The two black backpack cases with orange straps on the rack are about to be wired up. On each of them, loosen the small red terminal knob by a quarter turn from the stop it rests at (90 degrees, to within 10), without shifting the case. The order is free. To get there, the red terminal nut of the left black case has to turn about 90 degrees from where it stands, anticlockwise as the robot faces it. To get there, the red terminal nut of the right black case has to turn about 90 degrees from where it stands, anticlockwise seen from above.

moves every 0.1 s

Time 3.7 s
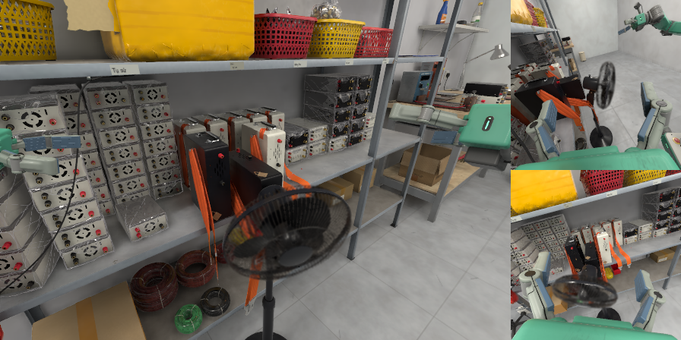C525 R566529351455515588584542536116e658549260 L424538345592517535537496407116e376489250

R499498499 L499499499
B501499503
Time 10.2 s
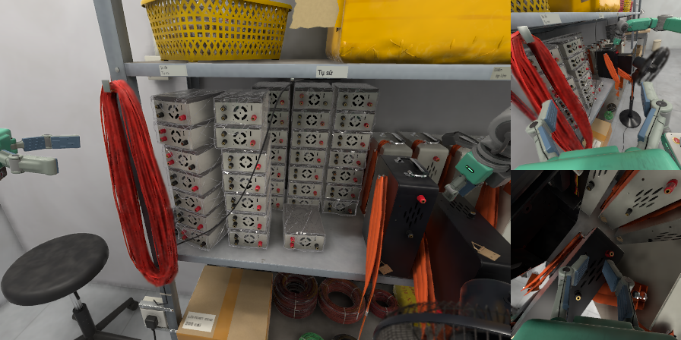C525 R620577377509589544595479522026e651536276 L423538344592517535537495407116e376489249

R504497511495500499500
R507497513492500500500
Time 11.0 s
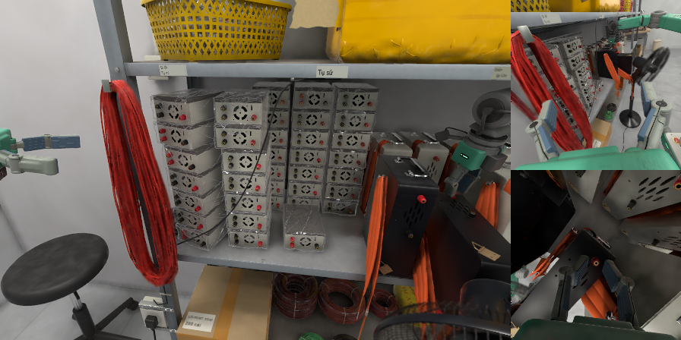C525 R625579384505598518596491526026e640528290 L423538344592518535537495407116e376489249

R500502499488500503500
R499501499488500503500
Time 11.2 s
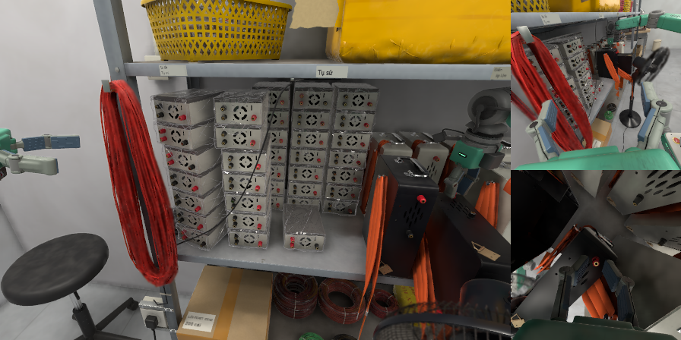C525 R625580384502600509596495527026e637527294 L423538344592518535537495407116e376489249

R499500499490500502500
R499499499
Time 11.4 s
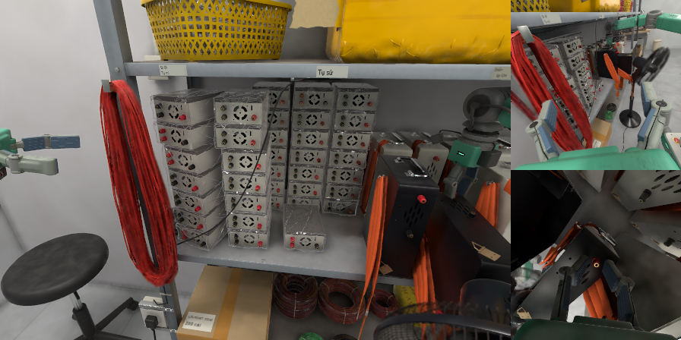C525 R625580384500600501596500527026e633527298 L423538344592518535537495407116e376489249

R499498499498500500500
hold
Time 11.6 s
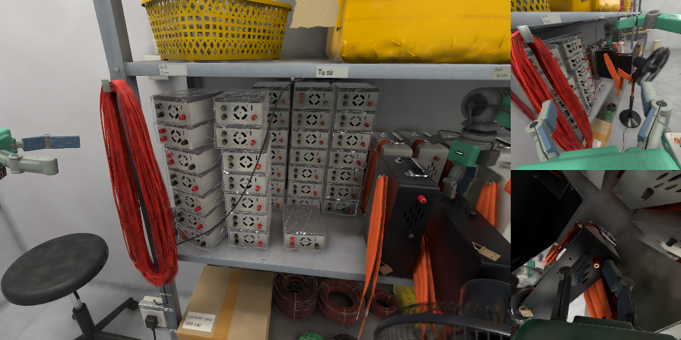C525 R625580384500600500596500527026e632527299 L423538344592517535537495407116e376489249

R499498498500500500474
hold
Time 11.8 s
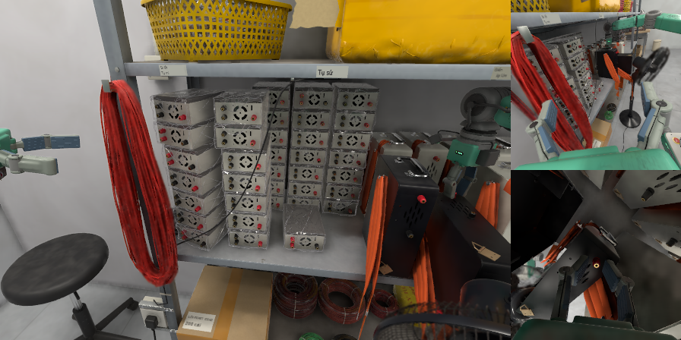C525 R625580384500600499596500527026e632527299 L423538344592517535537495407116e376489249

hold
hold
